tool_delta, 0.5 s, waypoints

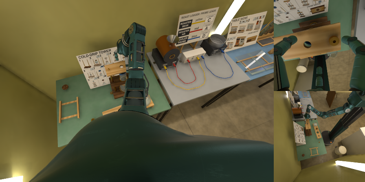R -63 587 526, 0 100 -1, 92 0 -40, 124, tips 0 -70 153, 61 35 152, -61 35 153. Base. Camera 1661, 0 88 47, 100 0 0

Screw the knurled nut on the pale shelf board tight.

R527518502500500464462t500514500i479488500m519489500 B500500500
